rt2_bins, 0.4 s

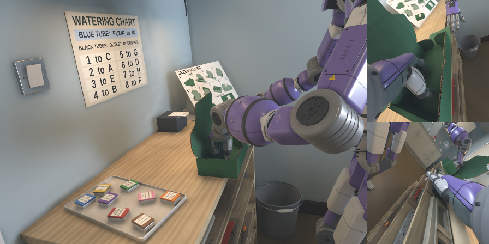R 343 -282 749, 24 26 -94, -10 96 24, 30, tips 57 103 74, 27 143 97, 5 153 101, -18 144 98. L 393 84 837, 0 0 -100, -55 84 0, 47, tips 16 -14 124, 24 -76 125, 6 -75 125, -10 -41 60. Base. Camera 173 869 1241, 39 -87 -30, -92 -37 -11

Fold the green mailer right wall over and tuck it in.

0 144 144 166 128 128 128 177 127 128 128 128 128 128 128 128 128 128 128 128 128 128 128 128 128 128 170 128 128 128 128 128 128 128 129 128 128 128 128 128 128 128
